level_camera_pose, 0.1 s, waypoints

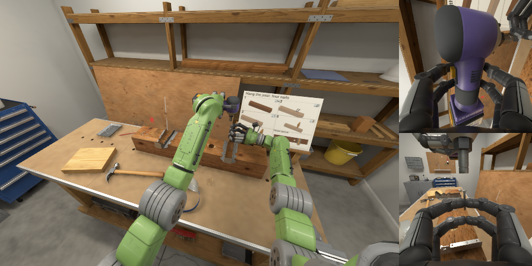R 165 460 602, -89 -1 46, 46 -3 89, 0, tips 18 -6 130, 18 6 130, -18 6 130, -18 -6 130. L 98 311 625, 29 37 88, -7 93 -36, 44, tips 19 37 146, 18 -23 145, -18 -24 146, -18 32 146. Base. Camera 709, 0 62 78, 100 0 0
R541615401411499546546497589000t500500500i500500500m500500500r500500500 L525578406529537588493593464044t500500500i500500500m500500500r500500500 B500500500

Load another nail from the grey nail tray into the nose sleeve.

R540613401412500547547497588000t500502499i500498499m500496498r500505497 L524577406529537588493593463030t501470491i499533485m499535483r499455479
